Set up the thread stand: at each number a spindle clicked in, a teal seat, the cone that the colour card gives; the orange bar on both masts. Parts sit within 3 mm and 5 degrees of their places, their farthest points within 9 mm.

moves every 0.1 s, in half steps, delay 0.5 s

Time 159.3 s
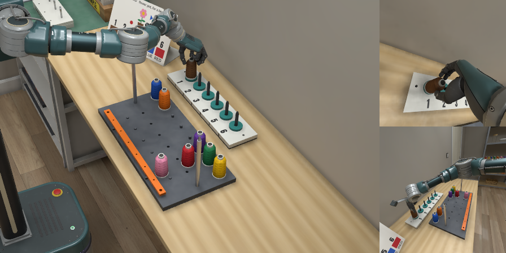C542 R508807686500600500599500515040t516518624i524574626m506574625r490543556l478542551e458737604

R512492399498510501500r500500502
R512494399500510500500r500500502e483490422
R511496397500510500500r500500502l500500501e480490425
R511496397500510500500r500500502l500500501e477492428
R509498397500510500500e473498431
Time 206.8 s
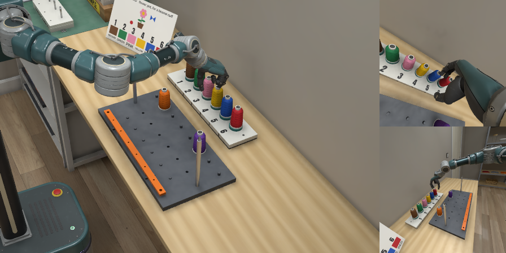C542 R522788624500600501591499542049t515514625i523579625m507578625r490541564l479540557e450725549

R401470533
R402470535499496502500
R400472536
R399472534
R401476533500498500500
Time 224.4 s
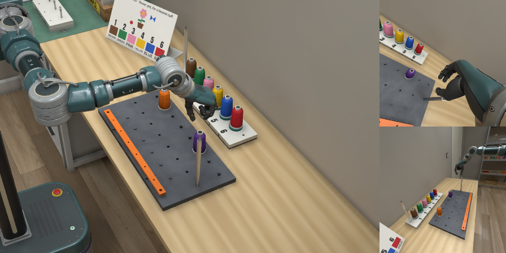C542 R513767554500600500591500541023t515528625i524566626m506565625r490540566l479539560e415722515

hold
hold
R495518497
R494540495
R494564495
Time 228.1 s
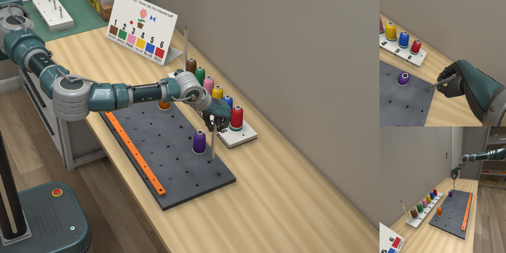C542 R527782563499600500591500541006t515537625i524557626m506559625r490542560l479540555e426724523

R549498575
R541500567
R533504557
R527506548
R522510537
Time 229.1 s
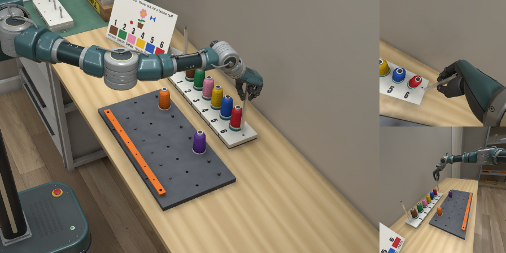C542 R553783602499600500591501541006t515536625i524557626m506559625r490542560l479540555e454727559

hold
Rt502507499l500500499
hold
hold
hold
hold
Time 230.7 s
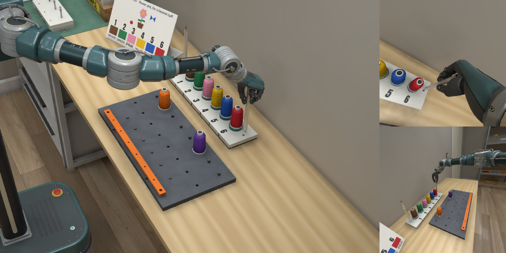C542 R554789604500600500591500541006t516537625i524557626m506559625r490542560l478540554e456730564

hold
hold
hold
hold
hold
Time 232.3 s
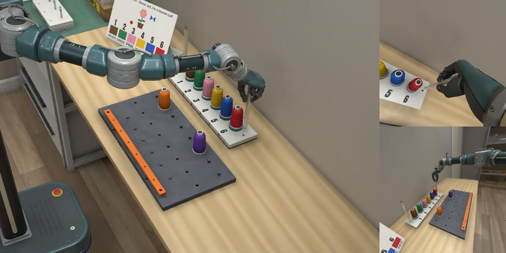C542 R555787603500600500591500541006t516536625i525556625m506559625r490542560l478540554e456729564

hold
R492504500
R487510498
R486514496
R489514497
R493514498
R498512501
R500510500
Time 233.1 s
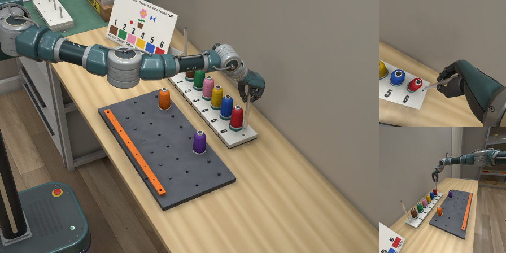C542 R555787604500600500591500541006t516536625i525556625m506559625r490542560l478540554e456729564

R500510500
R496510501
R495508504
R495506504
hold
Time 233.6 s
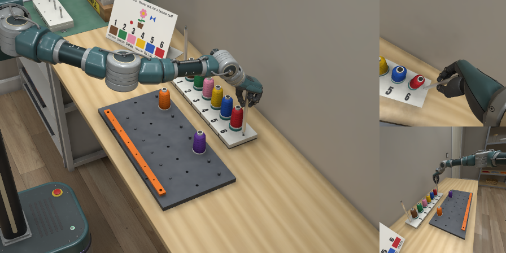C542 R553792602500600500591500541006t516536625i525556625m506559625r490542560l478540554e455731562

hold
hold
hold
R496510501
R495520504
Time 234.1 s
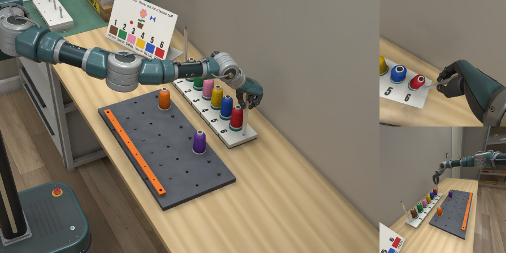C542 R554794603500600500591500541006t516536625i525556625m506558625r490542560l478540554e455732564

R495526504
R497528503
R497522503
R494516502t499507498i499500500
R494506500
R494498500
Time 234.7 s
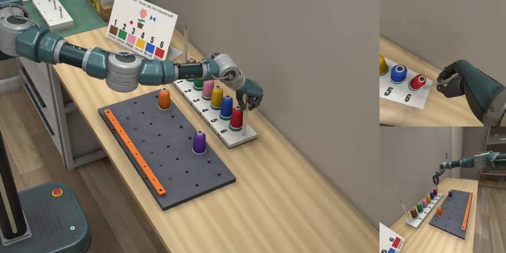C542 R554796603500600500591500541006t516536625i525556625m506558625r490542560l478540554e456733565

R496490501
R496484501
R496484501
hold
hold
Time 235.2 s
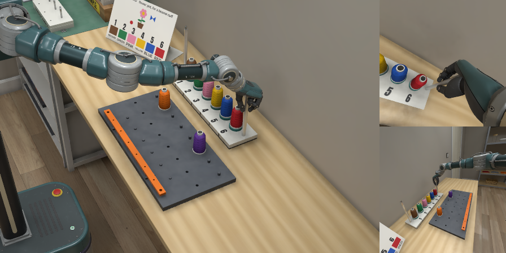C542 R554797603500600500591500541006t516535625i524556625m506558625r490542560l478540554e456734566

hold
R494494502
hold
hold
Rt500503499m500498499
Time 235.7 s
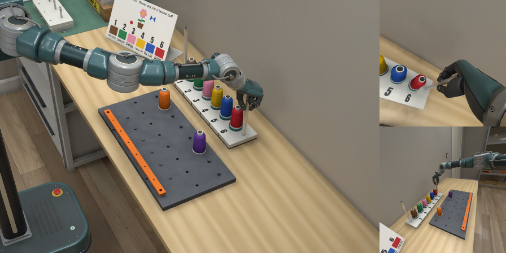C542 R554796603500600500591500541007t515536625i524557626m507559626r490542560l478540554e456733565

R494492502t500499500i500499500m500499500
Ri500501500m500501500
R496490499t500498500i500502500m500502500
R496476499t500498500i500503500m500503500
R496456501t500497500i500503500m500503500
R494430502t500492500i500508500m500508500r500500502l500500502e501466496
R492410502t500490500i500510500m500509500l500500503
R480402497m500506500
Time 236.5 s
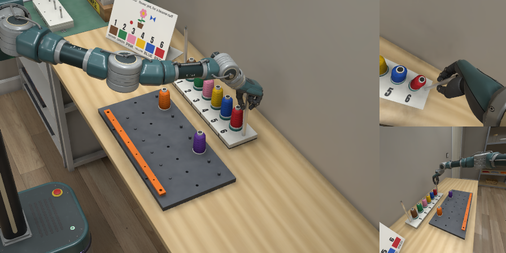C542 R554795603500600500591500541009t515535625i524558626m507560626r490542560l478540554e455733564

R465412494r500500502
R435448486r500500502l500500502
R408486479498498501500r500500502
R395514477r500500502e447498411
R396526479498496501500l501500501e443502421
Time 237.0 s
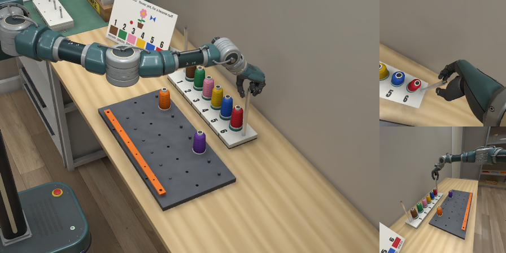C542 R554778603500600500591500541027t515526625i524567626m507569626r490542562l478540556e455726562

R398538480498496501500r500499501e444506429
R400544479498496501500l501499501
R403544481r500499501
R402546479498498501500
R403546481498496501500
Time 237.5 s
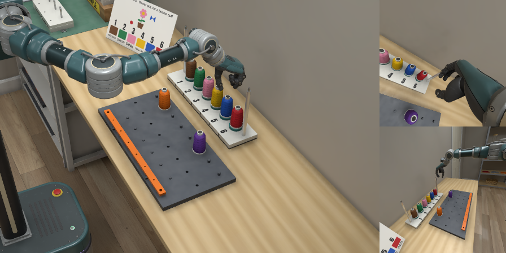C542 R534771598501600499591499541032t515523625i524570626m507570626r490542564l478540558e445721542

R404546480498496501500
R404546480
R404548480498498501500
R406548480498496501500
R409548481
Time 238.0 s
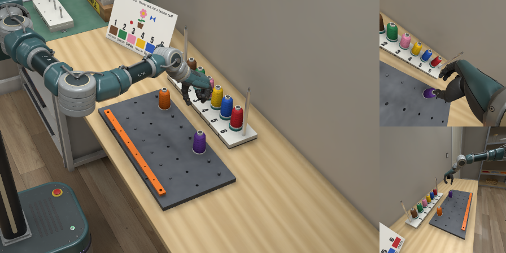C542 R508782593502600497590499544032t515523625i524570626m507570626r490540566l479539560e430723525

R409550481500498500500
R409552481498498499500
R411552482
R420552484500498500500
R440546487
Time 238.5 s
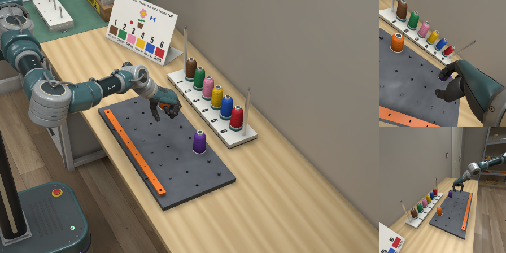C542 R483795587503600495589500547032t515523625i524570626m507570626r490540566l479539560e414723515

R460536493498498501500
R480520497
hold
hold
hold
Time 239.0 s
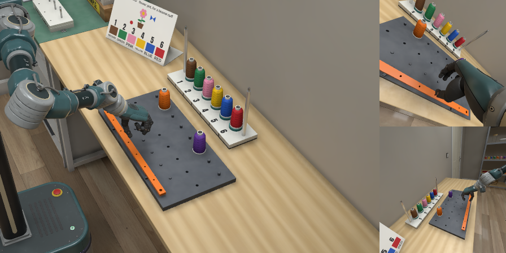C542 R461810582504600494588499548032t515523625i524570626m507570626r490540566l479539560e403720510

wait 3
R500500500e490512495
hold
R500500500
R499500502
hold
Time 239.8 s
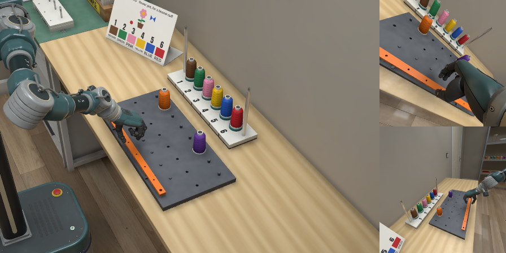C542 R458813581504600493587500549032t515523625i524570626m507570626r490540566l479539560e403720510

R499502502
R501514502
R504530501
R502544501
R501548502500498500500
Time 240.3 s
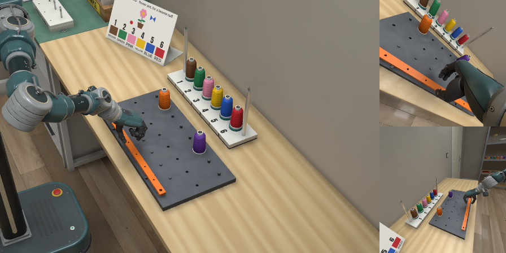C542 R458814581504600493587500548032t515523625i524570626m507570626r490540566l479539560e401722510

R499538502
R496526501500500500500
R496512501
hold
hold
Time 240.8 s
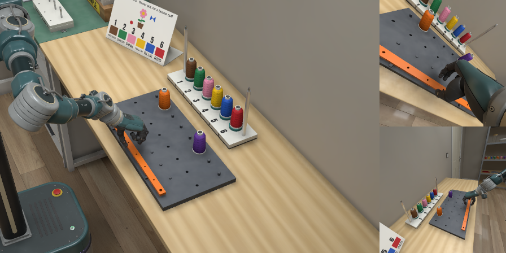C542 R459820581504600493587500549032t515523625i524570626m507570626r490540566l479539560e406723511

hold
hold
Rt500506500i500494500m500494500
hold
Rt500506500i500493500m500493500
Rt500505500i500493500m500493500
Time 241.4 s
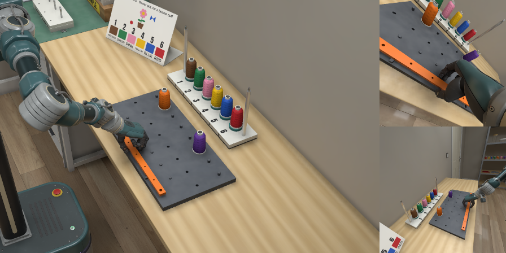C542 R459826581503600494587500549032t515523625i524570626m507570626r490540566l479539560e411725513

Rt500502500i500493500m500493500
Rt500503499i499498499m500498499
Rt501509497i499498498m499498497r500500498l500501498
Rm499499498r500500497l501500497
R498492501t501510498i499495499m500495499
R498478501m500494499r500500497l501500498
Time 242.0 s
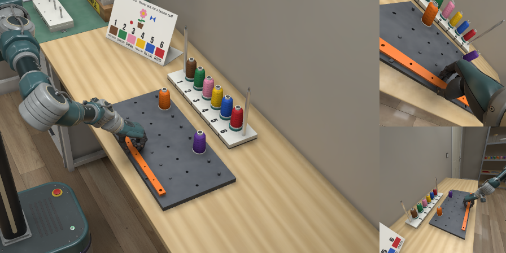C542 R459826581503600494587500549019t515528625i524562626m507562627r490540566l479539560e411725513

R505460509r500500497l500500498
R519442523
R537432539m500496498r500501498l500501498
R549432552
R557434560
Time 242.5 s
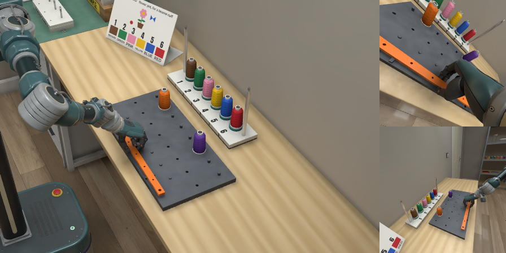C542 R459825581503600494587500549018t515529624i524563626m506563626r490540563l479539557e410724513

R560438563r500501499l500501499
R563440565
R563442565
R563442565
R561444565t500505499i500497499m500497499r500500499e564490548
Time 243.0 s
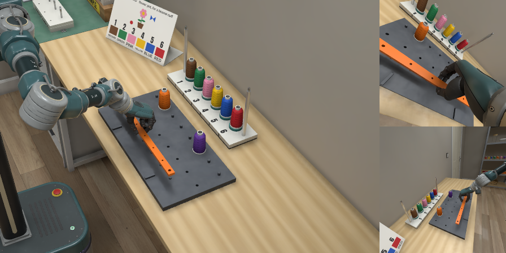C542 R468809590503600494587500549018t515529625i524562626m507562626r490541560l479540554e411724513

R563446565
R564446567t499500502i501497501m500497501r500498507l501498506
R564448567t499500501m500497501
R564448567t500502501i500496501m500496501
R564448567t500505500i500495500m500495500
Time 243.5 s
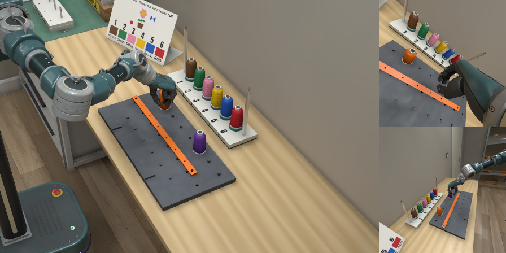C542 R485793607503600494587500549005t516537623i523557625m506558624r490542559l478541553e427725523

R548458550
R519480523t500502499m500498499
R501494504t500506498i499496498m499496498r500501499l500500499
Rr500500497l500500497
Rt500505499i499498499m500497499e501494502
